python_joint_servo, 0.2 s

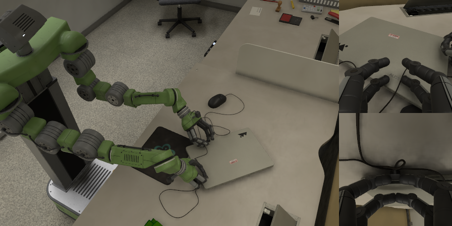R joints -11 64 18 18 47 -83 -105, 799 37 22, 41 46 -79, -75 67 0, 10, tips 19 -13 131, 18 13 131, -18 6 133, -18 -6 132. L joints 6 3 81 28 39 -69 87, 754 190 50, 81 -21 -55, -25 -97 0, 20, tips 18 18 146, 18 -18 147, -18 -18 147, -18 18 147. Torso joints 523. Camera 1016 -528 1075, -36 57 -74, 87 48 -5
right.servo_j([-0.191, 1.124, 0.317, 0.309, 0.826, -1.453, -1.838])
right.gripper.move(0.010)
right.move_thumb(0.019, -0.013, 0.131)
right.move_index(0.018, 0.013, 0.131)
right.move_middle(-0.018, 0.006, 0.133)
right.move_ring(-0.018, -0.006, 0.132)
left.servo_j([0.098, 0.046, 1.416, 0.489, 0.678, -1.205, 1.519])
left.gripper.move(0.020)
left.move_thumb(0.018, 0.018, 0.146)
left.move_index(0.018, -0.018, 0.147)
left.move_middle(-0.018, -0.018, 0.147)
left.move_ring(-0.018, 0.018, 0.147)
torso.move(0.523)

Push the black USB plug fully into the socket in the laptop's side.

right.servo_j([-0.192, 1.139, 0.295, 0.304, 0.824, -1.441, -1.846])
right.gripper.move(0.014)
right.move_thumb(0.019, -0.015, 0.131)
right.move_index(0.018, 0.015, 0.131)
right.move_middle(-0.018, 0.006, 0.132)
left.servo_j([0.093, 0.059, 1.420, 0.474, 0.668, -1.233, 1.534])
left.gripper.move(0.021)
left.move_index(0.018, -0.019, 0.146)
left.move_middle(-0.018, -0.021, 0.148)
left.move_ring(-0.018, 0.031, 0.151)
